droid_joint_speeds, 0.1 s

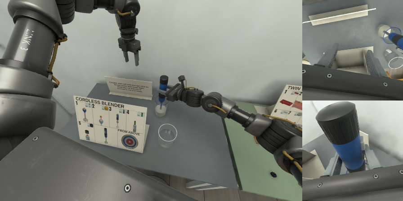R joints 65 13 -84 85 -15 -11 -112, 603 150 252, 36 87 -34, 92 -39 0, 47. L joints 121 25 -135 69 -71 37 -62, 626 352 373, 0 0 -100, -20 -98 0, 64. Torso joints 916. Base. Head 22 50. Camera 121 29 727, 60 24 -77, 37 -93 0

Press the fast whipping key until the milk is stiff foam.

[0.00, 0.00, 0.00, 0.00, 0.00, 0.00, 0.00, 0.62, 0.00, 0.00, 0.00, 0.00, 0.00, 0.00, 0.00, 0.42, 0.000, 0.000, 0.000, 0.00, 0.00, 0.00]
